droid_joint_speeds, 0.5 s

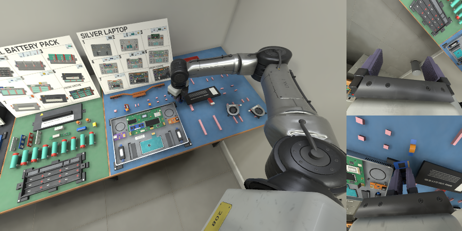R joints 67 67 -81 110 77 -82 43, 458 -366 52, 0 0 -100, 1 -100 0, 12. L joints 125 60 -112 93 107 -98 31, 511 403 334, 0 0 -100, 0 -100 0, 94. Torso joints 302. Base. Head -48 62. Camera 203 -48 612, 31 -35 -88, -74 -67 0

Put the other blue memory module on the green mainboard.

[0.04, -0.34, -0.04, 0.09, -0.08, -0.11, -0.55, 0.89, 0.00, 0.00, 0.00, 0.00, 0.00, 0.00, 0.00, 0.00, 0.000, 0.000, 0.000, 0.000, 0.00, 0.00]
